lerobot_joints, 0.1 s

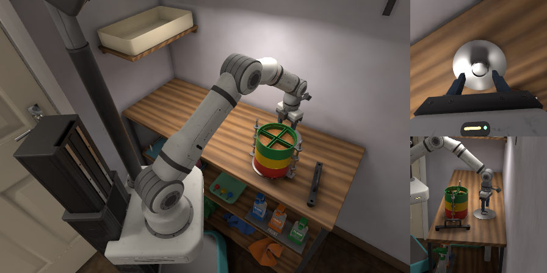R joints -41 50 77 0 54 10, 552 422 58, -1 0 -100, 51 -86 0, 62. Torso joints 433. Base. Camera 236 -379 810, -5 72 -70, 100 0 -7
{"j1.pos": -40.6, "j2.pos": 50.0, "j3.pos": 76.6, "j4.pos": 0.2, "j5.pos": 53.9, "j6.pos": 9.6, "grip.pos": 57, "t1.pos": 433.1, "forward.pos": 0.0, "left.pos": 0.0, "turn_left.pos": 0.0}

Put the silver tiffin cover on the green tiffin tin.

{"j1.pos": -40.5, "j2.pos": 50.2, "j3.pos": 76.7, "j4.pos": 0.2, "j5.pos": 53.6, "j6.pos": 9.5, "grip.pos": 57, "t1.pos": 433.1, "forward.pos": 0.1, "left.pos": 0.0, "turn_left.pos": 0.0}
